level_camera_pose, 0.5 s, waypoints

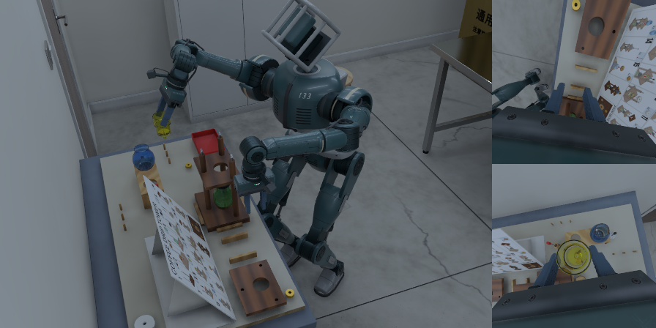R -327 909 1440, -46 87 -19, -38 1 93, 57. L -21 1024 1110, 0 100 0, -95 0 -31, 36. Base. Camera 1252, -3 61 79, 100 5 0
R418727610454587481462501593057 L495756527500600500405500469036 B500500500

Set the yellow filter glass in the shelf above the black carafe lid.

R459721589453587484469500595053
